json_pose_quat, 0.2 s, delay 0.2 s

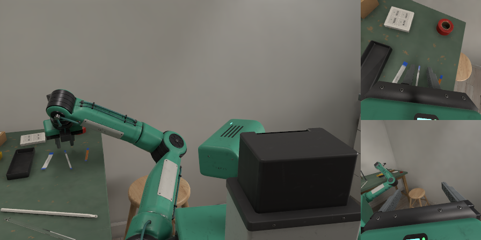R 372 -485 992, 65 76 -7, 76 -64 5, 110. L 502 497 819, 54 17 -82, 32 -95 2, 32. Camera -535 226 1271, 93 -12 -35, -13 -99 -1
{"right": {"position": [0.372, -0.485, 0.992], "rotation": [0.270, -0.655, -0.325, -0.627], "gripper": 0.110}, "left": {"position": [0.502, 0.497, 0.819], "rotation": [0.039, -0.941, -0.158, -0.295], "gripper": 0.032}}

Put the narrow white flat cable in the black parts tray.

{"right": {"rotation": [0.269, -0.655, -0.325, -0.627]}, "left": {"position": [0.504, 0.498, 0.814], "gripper": 0.017}}
